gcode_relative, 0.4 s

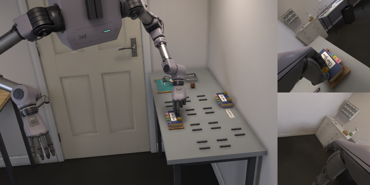R 304 -370 1028, 0 0 -100, 100 0 0, 96, tips 15 -12 123, 26 105 124, 5 106 125, -16 106 122, -40 102 103. L 165 387 849, 0 0 -100, -78 62 0, 15, tips 15 -31 124, 22 -61 125, 5 -62 125, -12 -43 55, -28 -40 51. Base. Camera 1332 -520 1709, -78 45 -45, 53 84 -8

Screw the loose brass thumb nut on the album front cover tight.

T2 G91 G1 X0.6 Y-0.8 Z0.7 A0.1 B-0.1 C-42.1 S0.6
